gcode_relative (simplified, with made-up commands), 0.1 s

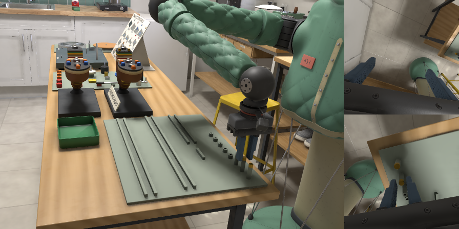R 571 172 859, 0 0 -100, 99 -16 0, 21. L 563 563 1157, 0 0 -100, 0 -100 0, 110. Base. Camera 1142 788 1306, -44 -81 -39, -89 45 7

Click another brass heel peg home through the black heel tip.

T1 G91 G1 X0.2 Y-0.3 Z-0.5 A0.0 B0.0 C0.0 S0.0
